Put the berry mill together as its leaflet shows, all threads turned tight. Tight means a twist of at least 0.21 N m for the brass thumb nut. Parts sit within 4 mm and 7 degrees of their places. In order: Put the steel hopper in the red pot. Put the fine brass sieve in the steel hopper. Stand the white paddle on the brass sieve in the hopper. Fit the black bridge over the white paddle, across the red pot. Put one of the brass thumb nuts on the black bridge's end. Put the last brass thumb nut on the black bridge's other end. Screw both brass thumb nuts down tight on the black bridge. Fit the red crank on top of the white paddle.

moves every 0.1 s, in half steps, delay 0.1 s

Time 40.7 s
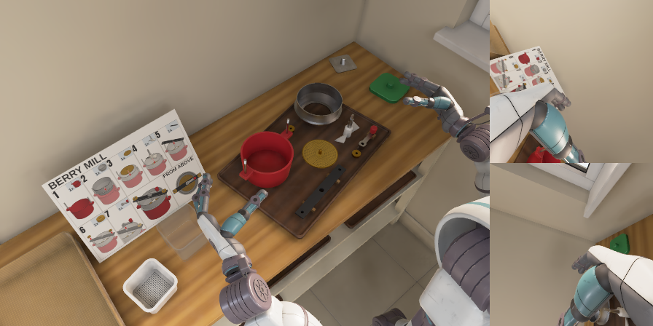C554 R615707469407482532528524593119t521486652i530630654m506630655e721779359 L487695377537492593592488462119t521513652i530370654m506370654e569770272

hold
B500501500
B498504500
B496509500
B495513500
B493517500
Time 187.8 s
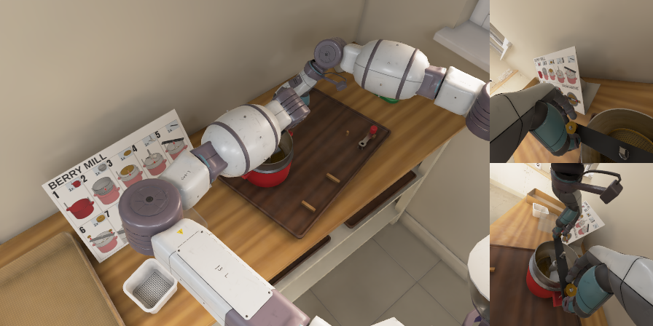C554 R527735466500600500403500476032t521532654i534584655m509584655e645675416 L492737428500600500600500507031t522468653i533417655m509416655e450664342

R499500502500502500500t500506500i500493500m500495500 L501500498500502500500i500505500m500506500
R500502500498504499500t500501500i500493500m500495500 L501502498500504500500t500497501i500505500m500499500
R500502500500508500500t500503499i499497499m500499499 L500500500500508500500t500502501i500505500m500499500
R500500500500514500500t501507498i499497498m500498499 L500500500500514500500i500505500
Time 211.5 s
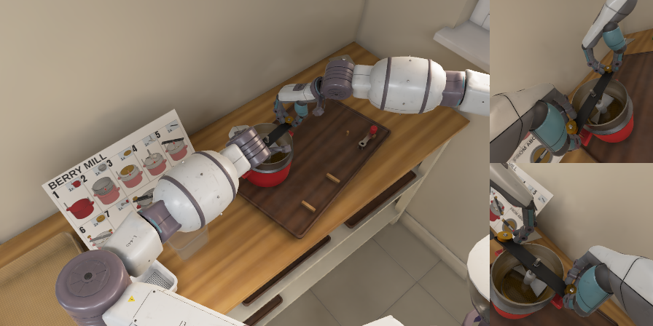C554 R527736466496600502418496557020t522537653i534576654m509579655e659669415 L492738427499600504525504403035t521470653i534415654m509414655e429670308

Ri500501500
Rt501500500m499500500
Rt500498500i500502500m500502500
Rt500495500i500506500m500506500
Rt500495500i499508500m500506499
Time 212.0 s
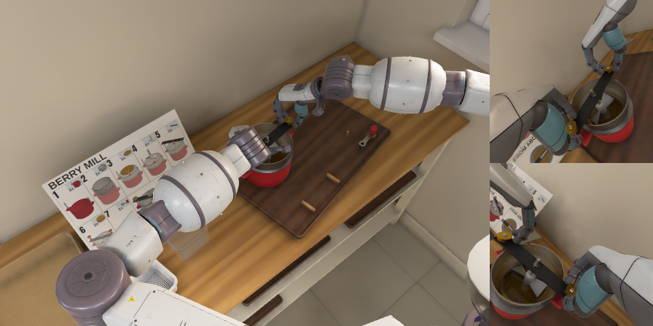C554 R527736466496600502418496557028t521533653i535580654m509583655e659669415 L492738427499600504525504403034t521469653i534415654m509415655e429670308

Rt500497500i499505500m500503499
hold
Rt500501500m500499500
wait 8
R498498499500496500500t500501500i500499500m500499500
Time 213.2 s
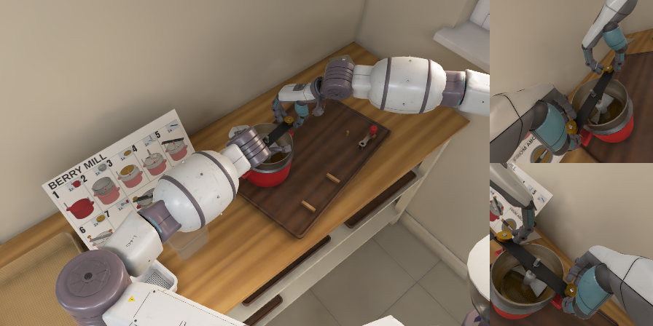C554 R527736466496600502418496557034t522531653i534585654m509585654e659669415 L492738427499600504525504403034t521469653i534415654m509415655e429670308

R498498499500490500500t500503499i500500501
R500500500500472500500t500501500e500490500
R502500501500452500500t500502500m500499500
R501498503500444500500t500506499i500497499m500497499
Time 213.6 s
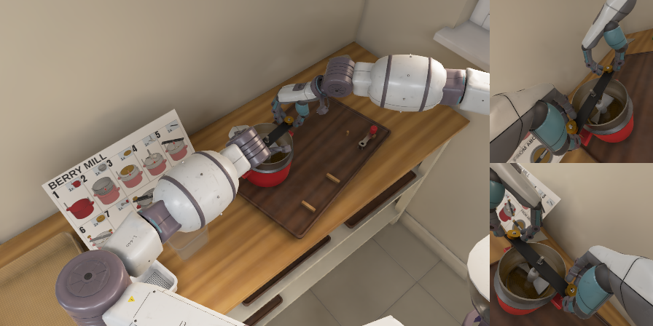C554 R527735465496600502408496539032t522533653i534585655m509584654e659668415 L492738427499600504525504403034t521469653i534415654m509415655e429669308

R501500503497442501500t500499500i500499499m500499500
R501500503497440501500
R501498503499450502500m500501501
R500500500500464500500
